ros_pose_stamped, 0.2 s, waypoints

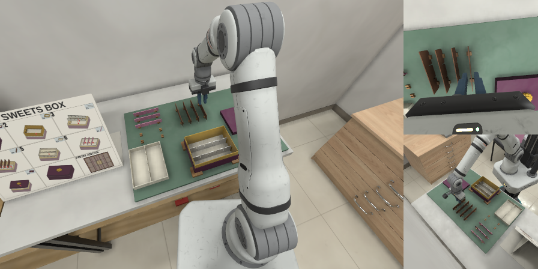R 617 124 81, 1 0 -100, 30 -95 0, 15. Camera -3 147 651, 59 -2 -80, -3 -100 0
pose: {position: {x: 0.6167, y: 0.1235, z: 0.0813}, orientation: {x: 0.988, y: 0.152, z: 0.003, w: 0.000}}
gripper: {position: 0.0152}

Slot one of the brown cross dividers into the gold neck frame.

pose: {position: {x: 0.6169, y: 0.1236, z: 0.0730}, orientation: {x: 0.989, y: 0.151, z: 0.003, w: 0.000}}
